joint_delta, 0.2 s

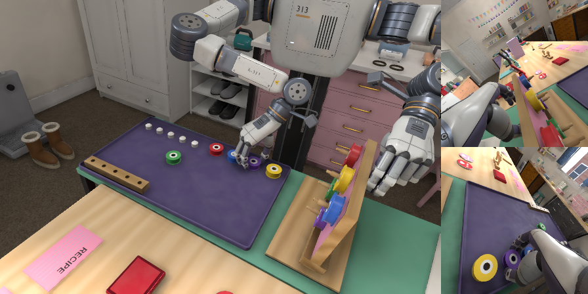R joints 83 13 -106 107 54 -104 139, 476 -33 21, 0 0 -100, 73 -68 0, 35, tips 15 21 124, 24 71 126, 6 71 125, -10 40 62, -21 39 55. L joints 110 63 -119 119 40 -43 81, 587 237 162, 28 -16 -95, -96 4 -29, 46, tips 15 -16 124, 23 -77 125, 7 -77 125, -10 -40 66, -21 -39 59. Torso joints 644. Base. Camera 1086 122 535, -73 -31 -60, -43 90 6

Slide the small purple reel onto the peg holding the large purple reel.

R501500501501501499500486t501512498i499494499m500493498r500500497l500500499 L500500500500500500500499t500501500i500500500m500500500r500500500l500500499 B500500500
